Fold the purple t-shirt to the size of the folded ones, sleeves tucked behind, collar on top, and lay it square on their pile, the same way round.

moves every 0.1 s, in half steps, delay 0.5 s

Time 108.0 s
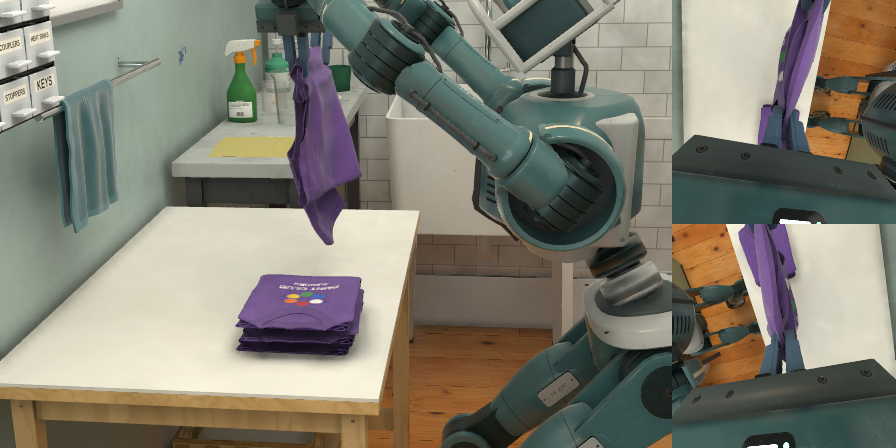C517 R494566704494595470402500520006e547555759 L486564672506595530598500480008e519548601

B488523503
B491518502
B493513502
B496509501
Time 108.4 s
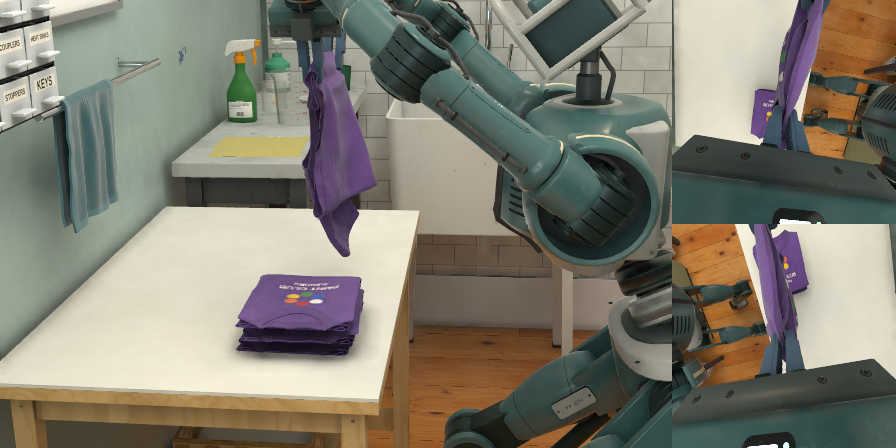C517 R500566687495595470402500518006e552555743 L492564655505595530598500481008e526548584

hold
hold
hold
hold
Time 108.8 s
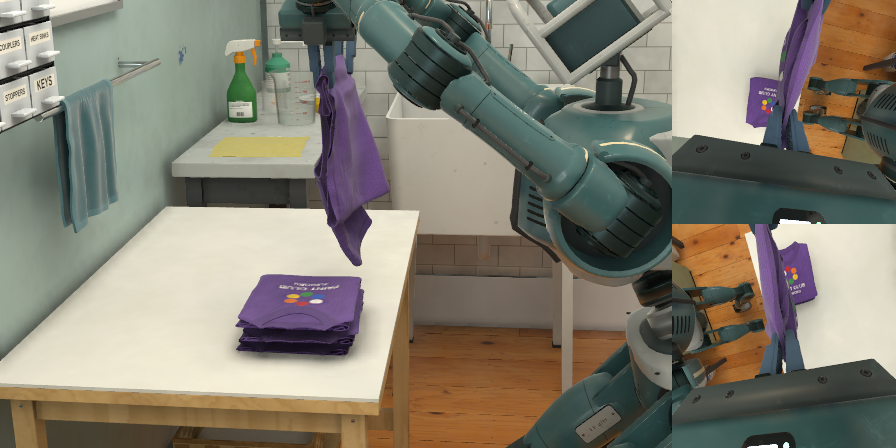C517 R504566676495595470402500518006e555555732 L497564643505595531598500482008e531548573

hold
hold
hold
hold
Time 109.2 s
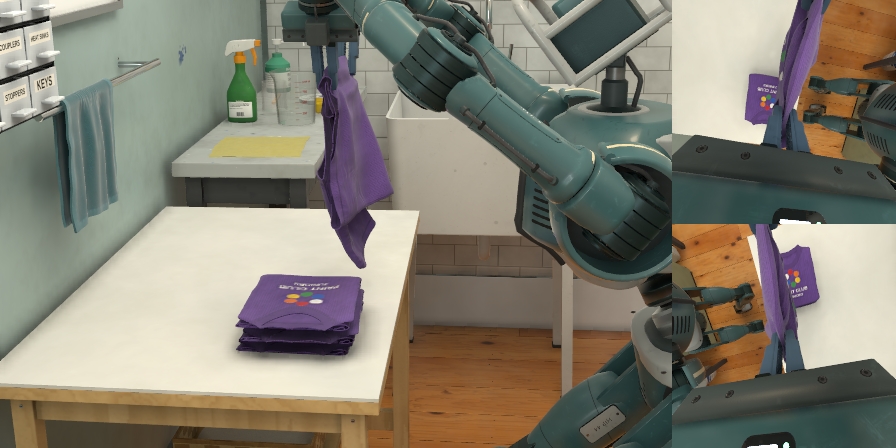C517 R505566673495595470402500517006e556555729 L497564641505595531598500482008e532548570

hold
hold
hold
hold
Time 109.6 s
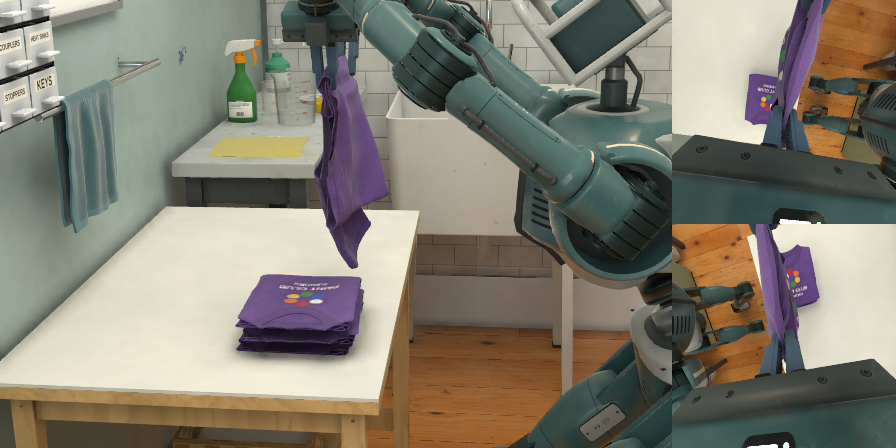C517 R505566673495595470402500517006e556555729 L497564641505595530598500482008e532548570

hold
hold
hold
hold
